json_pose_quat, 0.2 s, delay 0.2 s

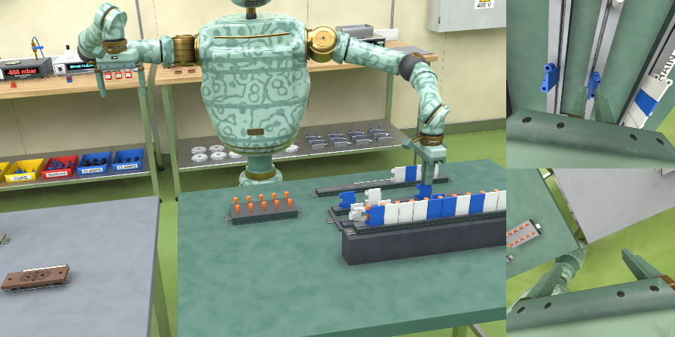R 383 -370 1240, 0 0 -100, 0 -100 0, 110. L 397 533 934, 0 0 -100, -98 -19 0, 16. Camera 1748 114 1590, -91 -7 -41, -6 100 -6
{"right": {"position": [0.383, -0.370, 1.240], "rotation": [0.000, -1.000, 0.001, 0.001], "gripper": 0.110}, "left": {"position": [0.397, 0.533, 0.934], "rotation": [0.003, 0.772, -0.636, 0.000], "gripper": 0.016}}

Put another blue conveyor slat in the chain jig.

{"right": {"position": [0.383, -0.369, 1.240]}, "left": {"position": [0.397, 0.533, 0.925], "rotation": [0.002, 0.772, -0.636, -0.001]}}
